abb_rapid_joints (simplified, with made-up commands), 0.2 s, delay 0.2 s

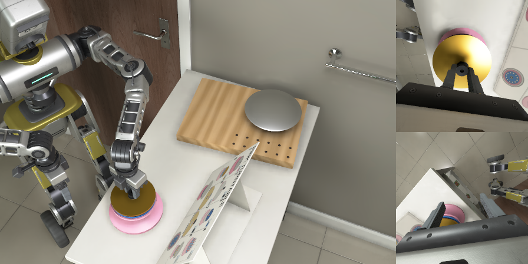R joints 126 32 -122 101 -62 75 147, 441 -141 172, 1 1 -100, -100 0 -1, 82. L joints 100 5 -105 52 106 -85 149, 559 33 116, 0 0 -100, 97 23 0, 26. Torso joints 406. Base. Camera 1268 -266 1307, -50 40 -77, 63 78 -1
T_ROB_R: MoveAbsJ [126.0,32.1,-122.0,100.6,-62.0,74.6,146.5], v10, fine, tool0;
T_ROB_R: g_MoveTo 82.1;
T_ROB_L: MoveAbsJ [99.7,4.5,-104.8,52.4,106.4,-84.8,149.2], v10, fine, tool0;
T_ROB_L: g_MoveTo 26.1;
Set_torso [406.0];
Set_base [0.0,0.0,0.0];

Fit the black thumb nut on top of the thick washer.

T_ROB_L: MoveAbsJ [98.5,4.9,-102.6,52.4,104.2,-85.9,102.4], v50, fine, tool0;
T_ROB_L: g_MoveTo 14.0;
